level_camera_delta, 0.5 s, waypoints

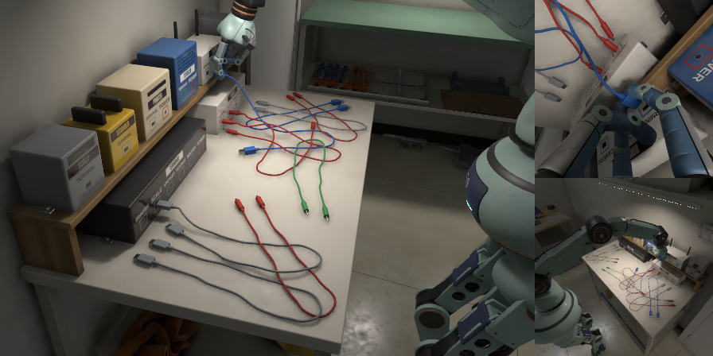R -92 417 1147, -29 96 2, -95 -29 9, 22, tips 0 28 103, 15 4 148, -12 2 147. Base. Camera 565, 2 54 84, 100 -4 0

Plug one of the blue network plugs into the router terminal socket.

R496500501501500500485t500500500i485497494m514500494 B500500500
